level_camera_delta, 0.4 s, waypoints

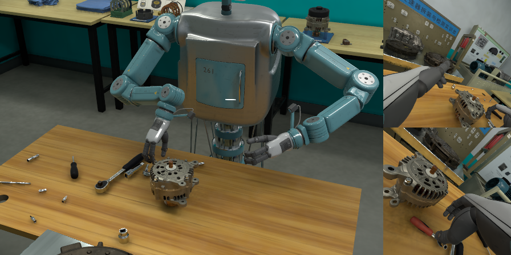R -128 855 1333, 0 100 1, -61 0 -79, 40, tips 15 19 125, 21 74 126, 4 75 126. L 160 733 1180, -87 34 35, 37 0 93, 0, tips 64 -96 80, 23 -81 105, 5 -84 111. Base. Camera 958, -1 48 87, 100 1 0

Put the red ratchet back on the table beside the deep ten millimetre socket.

R501588497500499500499t500499499i500501500m500500500 L500500500t499499500i500500500m500500500 B500500500
